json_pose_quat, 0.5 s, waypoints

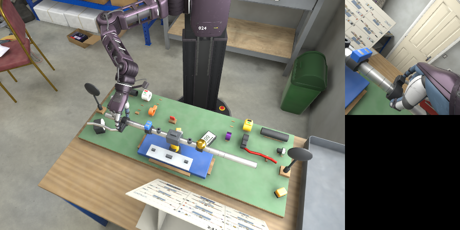R 588 -353 1012, 23 -5 -97, 91 -33 23, 38, tips 13 6 104, 12 75 106, 5 38 53, -9 36 47, -18 35 43. Base. Camera 1082 -98 1725, -59 -7 -80, -5 100 -5
{"arm": {"position": [0.588, -0.353, 1.012], "rotation": [0.087, 0.812, 0.572, 0.080], "gripper": 0.038, "thumb": [0.013, 0.006, 0.104], "index": [0.012, 0.075, 0.106], "middle": [0.005, 0.038, 0.053], "ring": [-0.009, 0.036, 0.047], "little": [-0.018, 0.035, 0.043]}, "base": [0.000, 0.000, 0.000]}

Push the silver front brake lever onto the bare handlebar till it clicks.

{"arm": {"position": [0.615, -0.277, 1.012], "rotation": [0.101, 0.798, 0.587, 0.086], "gripper": 0.022, "thumb": [0.014, 0.020, 0.103], "index": [0.014, 0.061, 0.106]}, "base": [0.000, 0.000, 0.001]}
